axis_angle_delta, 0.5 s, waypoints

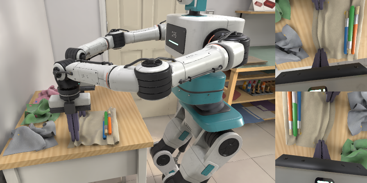R 545 -15 814, 0 0 -100, 100 -8 0, 2. L 564 153 813, 1 0 -100, -100 1 -1, 2. Base. Camera 471 789 1270, -19 -89 -41, -98 21 0

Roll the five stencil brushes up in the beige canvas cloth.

right position: 0.1 0.1 1.9; rotation: -0.08 -0.09 0.99 1.0; gripper: 0.0
left position: -0.2 0.2 2.0; rotation: 0.13 0.30 -0.95 2.1; gripper: 0.0
base: 0.0 0.0 0.0
